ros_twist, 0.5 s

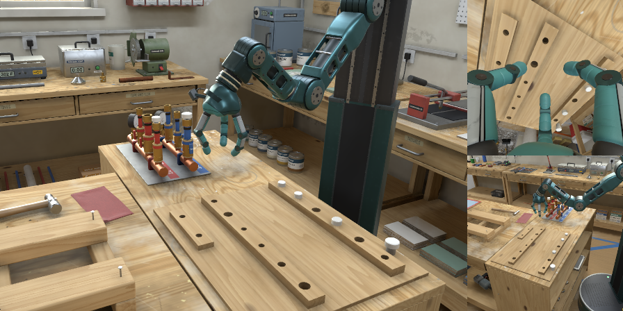R 596 -170 193, -2 0 -100, -82 57 1, 60, tips 0 -38 153, 34 19 152, -33 19 153. Base. Camera 1510 380 594, -81 -46 -37, -50 87 3

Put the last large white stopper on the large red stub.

twist: {linear: {x: 0.049, y: 0.229, z: -0.044}, angular: {x: -0.01, y: 0.00, z: 0.47}}
gripper: {position: 0.060}
thumb: {thumb_x: 0.000, thumb_y: 0.000, thumb_z: 0.000}
index: {index_x: 0.000, index_y: 0.000, index_z: 0.000}
middle: {middle_x: 0.000, middle_y: 0.000, middle_z: 0.000}
cmd_vel: {linear: {x: 0.000, y: 0.000}, angular: {z: 0.000}}
